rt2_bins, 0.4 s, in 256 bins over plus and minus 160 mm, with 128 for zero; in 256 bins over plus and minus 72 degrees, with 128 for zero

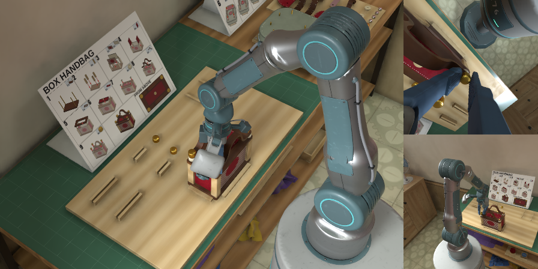R 367 84 165, -11 12 -99, -64 75 16, 20. Camera -260 774 1404, 45 -46 -76, -71 -70 0

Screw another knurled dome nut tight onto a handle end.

0 134 130 128 128 128 40 255
